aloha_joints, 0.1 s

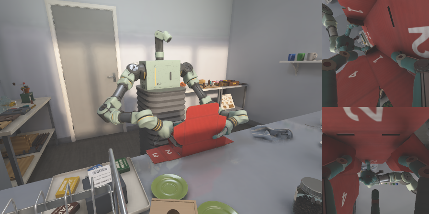R joints 44 39 -49 90 124 -77 -100, 502 -91 847, 1 82 -57, -86 29 41, 104, tips 0 -61 147, 51 30 146, -52 29 147. L joints 35 14 -12 68 123 -105 -39, 550 60 838, 2 -95 -31, -11 31 -95, 81, tips 0 45 147, 42 -24 146, -45 -26 147. Torso joints 344. Base. Camera 1174 -491 1238, -88 38 -27, 40 92 -2
[0.603, 0.249, -0.207, 1.186, 2.145, -1.840, -0.685, 0.57, 0.000, 0.045, 0.147, 0.042, -0.024, 0.146, -0.045, -0.026, 0.147, 0.766, 0.681, -0.852, 1.579, 2.157, -1.339, -1.739, 0.73, 0.000, -0.061, 0.147, 0.051, 0.030, 0.146, -0.052, 0.029, 0.147, 0.344, 0.000, 0.000, 0.000]

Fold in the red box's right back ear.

[0.602, 0.232, -0.191, 1.117, 2.174, -1.862, -0.753, 0.57, 0.000, 0.050, 0.147, 0.042, -0.025, 0.146, -0.041, -0.024, 0.147, 0.767, 0.713, -0.831, 1.526, 2.227, -1.390, -1.796, 0.74, 0.000, -0.061, 0.147, 0.052, 0.031, 0.146, -0.052, 0.030, 0.147, 0.343, 0.000, 0.000, 0.000]
